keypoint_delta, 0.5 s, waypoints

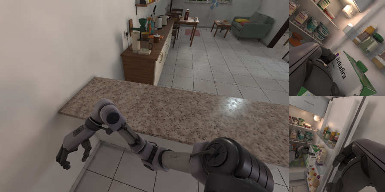R -256 470 130, -16 87 -47, -77 -41 -49, 36, tips 15 21 125, 23 73 125, 5 72 125, -11 40 66, -27 38 59. L -490 672 -286, -96 12 24, 24 1 97, 83, tips 14 5 125, 25 -93 125, 5 -94 126, -15 -95 122, -37 -89 109. Base. Camera 1517, 0 70 72, 100 0 0

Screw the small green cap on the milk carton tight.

R500500500497498497503502502t500500500i500500500m500500500r500501499l500500499 L460500510496500485504500515t504471502i503518500m500509499r494504500l495501500 B500500500
